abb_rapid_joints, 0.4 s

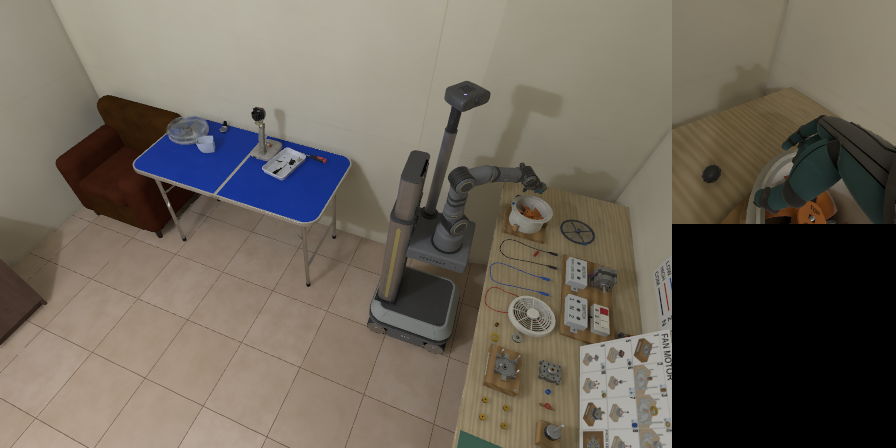R joints -43 -16 -8 119 8 34 24, 364 266 150, -12 40 -91, 97 24 -2, 38, tips 12 5 104, 13 73 105, 5 37 62. Torso joints 397. Base. Camera -9 -1300 1421, -24 61 -75, 93 37 0
MoveAbsJ [-43.0,-15.5,-7.8,119.4,7.6,33.9,24.5], vmax, fine, tool0;
g_MoveTo 38.0;
Set_thumb [12.4,4.6,104.4];
Set_index [12.5,73.5,105.3];
Set_middle [5.1,37.0,61.8];
Set_torso [396.8];
Set_base [0.0,0.0,0.0];

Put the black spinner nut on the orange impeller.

MoveAbsJ [-33.5,-6.5,17.1,119.5,-25.5,30.1,73.2], vmax, fine, tool0;
g_MoveTo 37.9;
Set_thumb [12.5,4.7,104.4];
Set_index [12.6,73.7,105.3];
Set_middle [5.2,37.1,61.9];
Set_base [0.0,-0.1,0.0];
